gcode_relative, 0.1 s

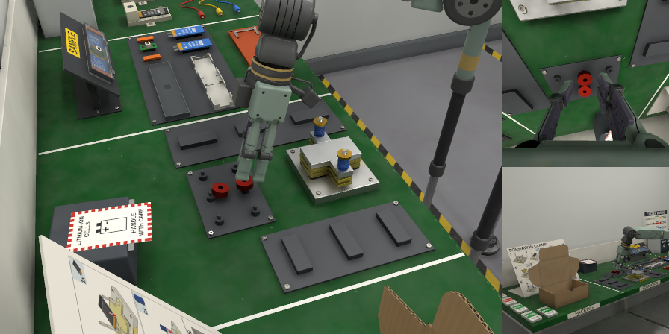R 711 315 59, 27 17 -95, -9 98 16, 42. Base. Camera 758 946 589, -6 -76 -65, -99 11 -3

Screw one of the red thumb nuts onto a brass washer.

G91 G1 X2.1 Y0.6 Z-2.7 A-2.6 B3.6 C1.5 S42.4
